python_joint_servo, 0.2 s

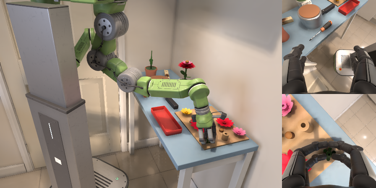R joints 84 -23 73 51 29 -95 118, 134 -676 24, 4 -36 -93, -99 -11 0, 0, tips 18 -8 130, 18 5 131, -18 14 131, -18 -14 131. L joints 2 -24 43 108 157 164 133, 364 36 150, -1 -69 -73, -100 0 2, 126, tips 18 74 147, 18 -74 147, -18 -74 147, -18 74 147. Torso joints 732. Base. Camera -639 -762 644, 76 44 -48, 51 -86 2
right.servo_j([1.462, -0.408, 1.270, 0.884, 0.499, -1.650, 2.062])
right.gripper.move(0.000)
right.move_thumb(0.018, -0.008, 0.130)
right.move_index(0.018, 0.005, 0.131)
right.move_middle(-0.018, 0.014, 0.131)
right.move_ring(-0.018, -0.014, 0.131)
left.servo_j([0.041, -0.414, 0.750, 1.884, 2.732, 2.865, 2.317])
left.gripper.move(0.126)
left.move_thumb(0.018, 0.074, 0.147)
left.move_index(0.018, -0.074, 0.147)
left.move_middle(-0.018, -0.074, 0.147)
left.move_ring(-0.018, 0.074, 0.147)
torso.move(0.732)
base.move(0.000, 0.000, 0.000)

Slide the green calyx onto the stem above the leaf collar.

right.servo_j([1.462, -0.412, 1.285, 0.886, 0.507, -1.669, 2.070])
right.move_thumb(0.018, -0.006, 0.129)
right.move_index(0.018, 0.002, 0.129)
right.move_middle(-0.018, 0.010, 0.129)
right.move_ring(-0.018, -0.010, 0.130)
